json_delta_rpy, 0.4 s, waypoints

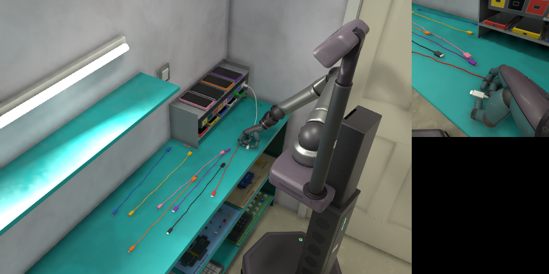R 422 -77 796, -24 48 -84, 90 44 0, 11, tips 18 28 106, 18 65 108, 6 43 75, -10 40 66, -22 39 60. Base. Camera -466 1209 2165, 52 -57 -64, -73 -68 1

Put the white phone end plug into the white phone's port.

{"arm": {"position": {"x": -1.0, "y": -0.3, "z": -4.3}, "rotation": {"roll": 0.3, "pitch": 0.3, "yaw": 0.0}, "grip": 0.03, "thumb": {"thumb_x": -0.1, "thumb_y": 5.0, "thumb_z": 0.1}, "index": {"index_x": 0.0, "index_y": -6.1, "index_z": 0.4}, "middle": {"middle_x": 0.2, "middle_y": 0.1, "middle_z": -0.2}, "ring": {"ring_x": 0.0, "ring_y": 0.2, "ring_z": 0.4}, "little": {"little_x": 0.2, "little_y": 0.0, "little_z": 0.1}}, "base": {"forward": -0.1, "left": 0.0, "turn_left": 0.0}}
